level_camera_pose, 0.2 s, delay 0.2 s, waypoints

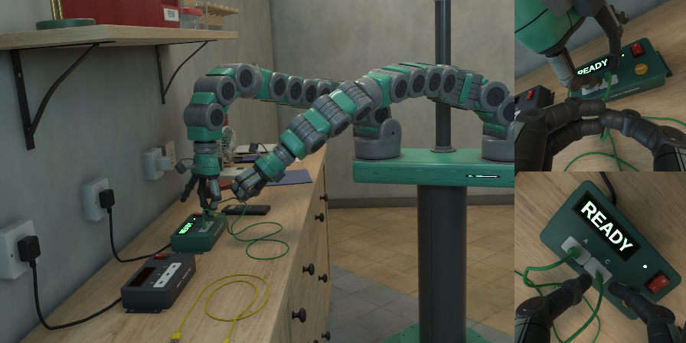R -161 400 1370, -6 100 -6, -60 1 80, 61, tips 0 -18 146, 12 104 128, -12 16 147. L -80 371 1357, -78 62 -7, 30 47 83, 0, tips 0 7 130, 12 -3 130, -12 -2 132. Camera 1279, -2 22 98, 100 8 0
R460600592494600494440501580061t500500500i500500500m500500500 L480593589422562493530547583000t500500500i500500500m500500500

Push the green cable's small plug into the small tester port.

R460600592493600494440500580053t500506499i500501499m500494499 Lt500497498i500501500m500504498
